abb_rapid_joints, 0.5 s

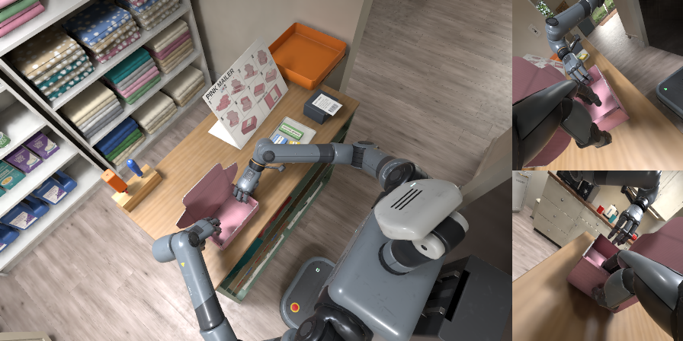R joints 28 38 -34 98 88 -65 -55, 529 -60 894, 0 25 -97, 4 97 25, 5, tips 17 40 120, 25 61 123, 6 62 122, -14 62 120. L joints 24 39 -17 106 78 -90 -52, 524 165 956, 2 0 -100, 1 100 0, 65, tips 17 -10 124, 27 -80 125, 6 -102 126, -16 -85 121. Torso joints 720. Base. Camera 181 250 1970, 32 -35 -88, -80 -59 -6
T_ROB_R: MoveAbsJ [27.7,38.4,-33.7,97.5,87.9,-64.9,-55.0], vmax, fine, tool0;
T_ROB_R: g_MoveTo 4.5;
T_ROB_R: Set_thumb [16.8,40.2,120.4];
T_ROB_R: Set_index [24.8,60.7,123.0];
T_ROB_R: Set_middle [5.6,61.7,122.0];
T_ROB_R: Set_ring [-13.9,61.8,119.5];
T_ROB_L: MoveAbsJ [24.1,38.6,-17.0,105.9,77.8,-90.0,-52.3], vmax, fine, tool0;
T_ROB_L: g_MoveTo 64.7;
T_ROB_L: Set_thumb [16.7,-9.9,123.9];
T_ROB_L: Set_index [26.6,-80.4,124.8];
T_ROB_L: Set_middle [5.6,-101.6,126.2];
T_ROB_L: Set_ring [-16.0,-84.7,121.2];
Set_torso [719.8];
Set_base [0.0,0.0,0.0];

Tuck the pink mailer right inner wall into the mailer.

T_ROB_R: MoveAbsJ [27.7,38.4,-33.6,97.4,88.0,-64.9,-55.1], vmax, fine, tool0;
T_ROB_R: g_MoveTo 0.0;
T_ROB_R: Set_thumb [19.5,57.9,113.7];
T_ROB_R: Set_index [23.7,45.3,118.2];
T_ROB_R: Set_middle [5.6,53.5,120.0];
T_ROB_R: Set_ring [-14.0,59.9,119.2];
T_ROB_L: MoveAbsJ [28.5,34.0,-22.2,105.2,75.0,-88.4,-47.3], vmax, fine, tool0;
T_ROB_L: g_MoveTo 96.0;
T_ROB_L: Set_thumb [16.6,12.9,122.0];
T_ROB_L: Set_index [28.8,-104.9,123.7];
T_ROB_L: Set_middle [5.6,-106.4,124.7];
T_ROB_L: Set_ring [-17.8,-106.4,121.3];
